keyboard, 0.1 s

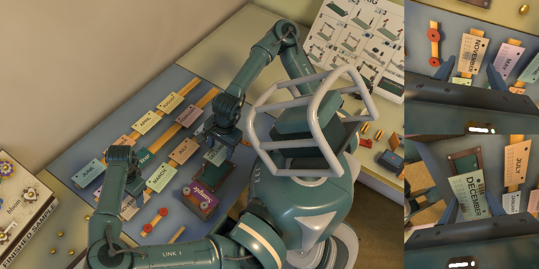R 81 952 679, -1 100 1, -79 -1 61, 57. L -188 996 537, 0 100 0, -80 -1 61, 68. Base. Camera 1055, 2 79 61, 100 -3 0

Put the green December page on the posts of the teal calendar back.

R> a2 s3 x1
